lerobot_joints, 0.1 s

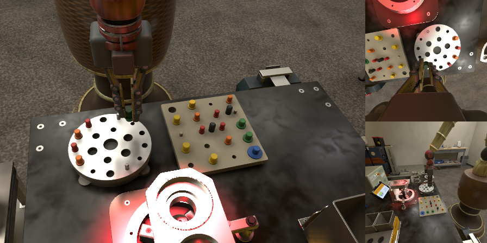R joints -17 13 37 96 1 33 1, 523 154 100, -1 1 -100, 26 -97 -1, 13. Torso joints 143. Base. Camera 920 265 547, -65 0 -76, -10 99 8
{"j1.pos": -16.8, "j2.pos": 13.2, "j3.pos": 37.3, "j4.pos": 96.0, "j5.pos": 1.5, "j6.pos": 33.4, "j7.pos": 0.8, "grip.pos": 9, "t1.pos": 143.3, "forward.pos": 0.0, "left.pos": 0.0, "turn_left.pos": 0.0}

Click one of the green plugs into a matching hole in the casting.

{"j1.pos": -12.0, "j2.pos": 16.8, "j3.pos": 35.9, "j4.pos": 91.8, "j5.pos": 0.6, "j6.pos": 35.2, "j7.pos": -2.1, "grip.pos": 0, "t1.pos": 143.3, "forward.pos": 0.0, "left.pos": 0.0, "turn_left.pos": 0.0}
